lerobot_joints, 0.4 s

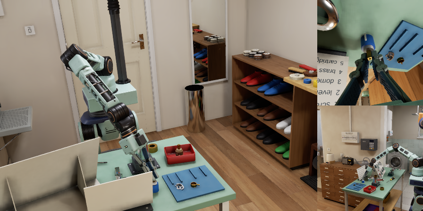R joints 32 64 44 81 -39 25 -17, 727 29 71, 42 28 -86, -56 83 0, 10. Torso joints 443. Base. Camera 1865 -289 838, -88 29 -37, 34 94 -8
{"j1.pos": 31.7, "j2.pos": 63.8, "j3.pos": 44.0, "j4.pos": 81.4, "j5.pos": -39.3, "j6.pos": 25.2, "j7.pos": -17.1, "grip.pos": 7, "t1.pos": 442.6, "forward.pos": 0.0, "left.pos": 0.0, "turn_left.pos": 0.0}

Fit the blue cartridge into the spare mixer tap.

{"j1.pos": 32.1, "j2.pos": 62.4, "j3.pos": 44.8, "j4.pos": 81.9, "j5.pos": -38.7, "j6.pos": 26.3, "j7.pos": -17.2, "grip.pos": 0, "t1.pos": 442.8, "forward.pos": 0.2, "left.pos": -0.2, "turn_left.pos": 0.0}
